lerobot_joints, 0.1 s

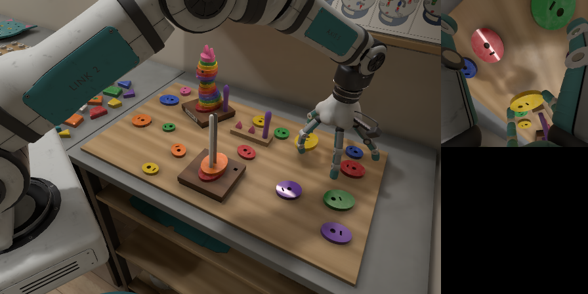R joints 7 53 66 3 63 -129, 730 -65 66, -3 5 -100, -52 85 5, 150, tips 0 -118 127, 110 -36 131, 40 50 147, -46 49 148, -110 -36 131. Torso joints 677. Base. Camera 157 -408 570, 44 62 -65, 83 -56 3
{"j1.pos": 6.5, "j2.pos": 52.7, "j3.pos": 65.7, "j4.pos": 2.9, "j5.pos": 63.2, "j6.pos": -129.5, "grip.pos": 95, "thumb_x.pos": 0.0, "thumb_y.pos": -118.4, "thumb_z.pos": 126.8, "index_x.pos": 109.5, "index_y.pos": -35.7, "index_z.pos": 130.6, "middle_x.pos": 39.5, "middle_y.pos": 49.9, "middle_z.pos": 146.6, "ring_x.pos": -46.3, "ring_y.pos": 48.7, "ring_z.pos": 147.6, "little_x.pos": -109.5, "little_y.pos": -35.7, "little_z.pos": 130.6, "t1.pos": 676.9, "forward.pos": 0.0, "left.pos": 0.0, "turn_left.pos": 0.0}

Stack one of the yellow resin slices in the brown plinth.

{"j1.pos": 6.2, "j2.pos": 46.5, "j3.pos": 72.0, "j4.pos": 3.7, "j5.pos": 62.8, "j6.pos": -115.6, "grip.pos": 86, "thumb_x.pos": 0.0, "thumb_y.pos": -118.4, "thumb_z.pos": 126.5, "index_x.pos": 111.2, "index_y.pos": -36.2, "index_z.pos": 129.1, "middle_x.pos": 18.5, "middle_y.pos": 45.1, "middle_z.pos": 144.9, "ring_x.pos": -26.3, "ring_y.pos": 43.7, "ring_z.pos": 147.8, "little_x.pos": -111.2, "little_y.pos": -36.2, "little_z.pos": 129.1, "t1.pos": 676.9, "forward.pos": -0.1, "left.pos": 0.0, "turn_left.pos": 0.0}
